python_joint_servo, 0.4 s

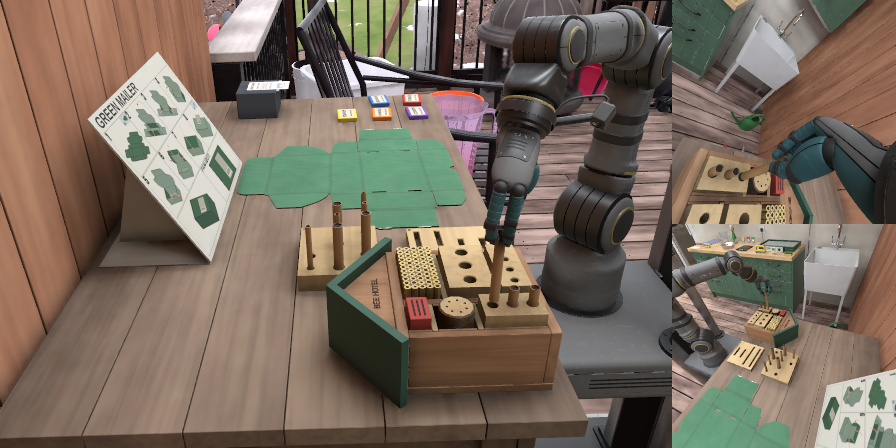R joints -38 -15 8 98 10 58 -18, 297 300 1048, 7 1 -100, 50 87 4, 5, tips 13 32 104, 18 47 105, 3 51 105. Torso joints 378. Base. Camera 483 894 1400, 1 -87 -49, -100 1 -3
arm.servo_j([-0.656, -0.262, 0.132, 1.711, 0.182, 1.015, -0.311])
arm.gripper.move(0.005)
arm.move_thumb(0.013, 0.032, 0.104)
arm.move_index(0.018, 0.047, 0.105)
arm.move_middle(0.003, 0.051, 0.105)
torso.move(0.378)
base.move(0.000, 0.000, 0.000)

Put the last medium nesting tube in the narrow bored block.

arm.servo_j([-0.702, -0.277, 0.098, 1.763, 0.172, 0.965, -0.309])
arm.gripper.move(0.001)
arm.move_thumb(0.013, 0.034, 0.104)
arm.move_index(0.018, 0.046, 0.105)
arm.move_middle(0.003, 0.049, 0.105)
